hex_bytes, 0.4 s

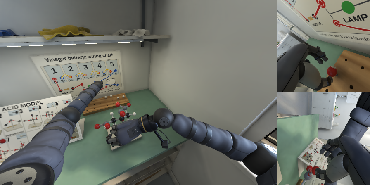R -98 379 244, -63 59 50, -67 -8 -74, 38, tips 15 20 124, 24 74 125, 6 73 125, -10 40 66, -21 39 59. L -457 501 631, -26 97 -3, 96 25 -12, 41, tips 15 -19 125, 24 -74 125, 6 -75 125, -9 -40 66, -21 -39 60. Base. Head 22 33. Camera 589, 0 55 84, 100 0 0

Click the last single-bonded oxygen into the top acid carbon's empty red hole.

8008008008008008009A580080080080080080080080080080080080080080080080682492B80080080093C800800800800800800800800800800800800800800800800800800800800
